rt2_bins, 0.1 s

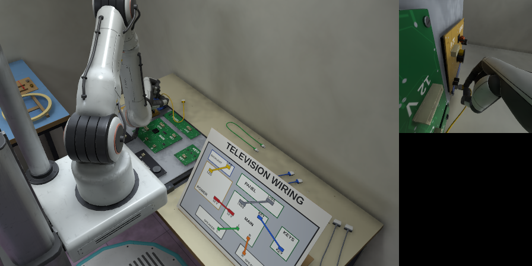R 521 404 66, 89 9 -45, -1 99 17, 0, tips 21 58 154, 27 73 157, 9 64 88, -14 62 78, -32 59 72. Base. Camera -142 -636 967, 47 57 -67, 77 -64 0

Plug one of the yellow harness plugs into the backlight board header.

0 127 128 128 128 128 128 255 128 128 128 128 128 128 128 128 129 128 128 128 128 128 128 128 128 128
